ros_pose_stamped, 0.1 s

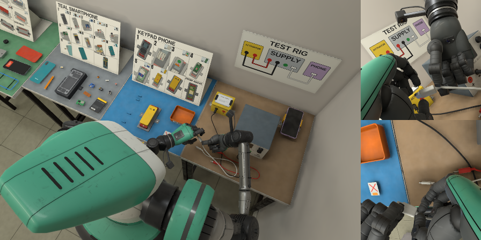R 356 -124 930, -44 82 -37, 46 -15 -87, 0, tips 18 37 106, 19 53 107, 7 45 66, -10 42 59, -22 40 54. L 381 -105 938, 48 -48 -73, -57 47 -68, 13, tips 17 -27 107, 18 -67 108, 6 -43 74, -10 -41 64, -22 -39 58. Base. Camera -40 -230 1988, 40 20 -89, 38 -92 -4
right_pose: {position: {x: 0.3564, y: -0.1242, z: 0.9303}, orientation: {x: -0.757, y: -0.337, z: 0.042, w: 0.559}}
right_gripper: {position: 0.0000}
right_thumb: {thumb_x: 0.0177, thumb_y: 0.0372, thumb_z: 0.1059}
right_index: {index_x: 0.0190, index_y: 0.0529, index_z: 0.1073}
right_middle: {middle_x: 0.0067, middle_y: 0.0446, middle_z: 0.0660}
right_ring: {ring_x: -0.0102, ring_y: 0.0416, ring_z: 0.0589}
right_little: {little_x: -0.0219, little_y: 0.0404, little_z: 0.0536}
left_pose: {position: {x: 0.3813, y: -0.1046, z: 0.9381}, orientation: {x: -0.386, y: 0.847, z: -0.341, w: 0.127}}
left_gripper: {position: 0.0132}
left_thumb: {thumb_x: 0.0174, thumb_y: -0.0270, thumb_z: 0.1068}
left_index: {index_x: 0.0177, index_y: -0.0670, index_z: 0.1078}
left_middle: {middle_x: 0.0063, middle_y: -0.0434, middle_z: 0.0739}
left_ring: {ring_x: -0.0099, ring_y: -0.0411, ring_z: 0.0645}
left_little: {little_x: -0.0217, little_y: -0.0394, little_z: 0.0578}
base: {forward: 0.0000, left: 0.0000, turn_left: 0.000}

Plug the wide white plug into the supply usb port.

right_pose: {position: {x: 0.3563, y: -0.1240, z: 0.9305}, orientation: {x: -0.757, y: -0.337, z: 0.042, w: 0.559}}
right_thumb: {thumb_x: 0.0179, thumb_y: 0.0399, thumb_z: 0.1045}
right_index: {index_x: 0.0194, index_y: 0.0501, index_z: 0.1056}
right_middle: {middle_x: 0.0066, middle_y: 0.0447, middle_z: 0.0656}
right_ring: {ring_x: -0.0103, ring_y: 0.0421, ring_z: 0.0583}
right_little: {little_x: -0.0213, little_y: 0.0407, little_z: 0.0532}
left_pose: {position: {x: 0.3733, y: -0.0905, z: 0.9526}, orientation: {x: -0.398, y: 0.850, z: -0.332, w: 0.099}}
left_gripper: {position: 0.0136}
left_thumb: {thumb_x: 0.0173, thumb_y: -0.0268, thumb_z: 0.1067}
left_index: {index_x: 0.0175, index_y: -0.0669, index_z: 0.1080}
left_middle: {middle_x: 0.0063, middle_y: -0.0434, middle_z: 0.0741}
left_ring: {ring_x: -0.0099, ring_y: -0.0411, ring_z: 0.0653}
left_little: {little_x: -0.0216, little_y: -0.0393, little_z: 0.0596}
base: {forward: 0.0003, left: -0.0001, turn_left: 0.000}
